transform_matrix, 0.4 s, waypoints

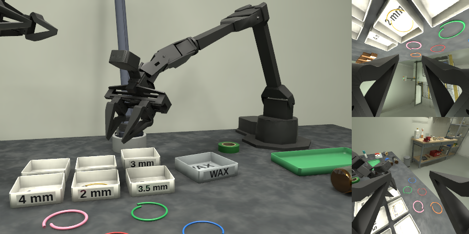R 299 -208 319, 58 78 -25, 81 -57 11, 66. L 302 -78 118, 45 -56 -70, 77 64 -3, 39. Camera 940 -164 267, -94 31 -18, 31 95 0
right matrix: 0.056 0.813 0.579 0.299 0.272 -0.570 0.775 -0.208 0.961 0.114 -0.253 0.319; gripper: 0.066
left matrix: -0.462 0.766 0.447 0.302 0.521 0.642 -0.562 -0.078 -0.718 -0.027 -0.696 0.118; gripper: 0.039

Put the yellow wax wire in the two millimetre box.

right matrix: 0.064 0.809 0.585 0.299 0.280 -0.577 0.767 -0.208 0.958 0.115 -0.263 0.320
left matrix: -0.462 0.766 0.447 0.296 0.521 0.642 -0.562 -0.067 -0.718 -0.027 -0.696 0.129; gripper: 0.066
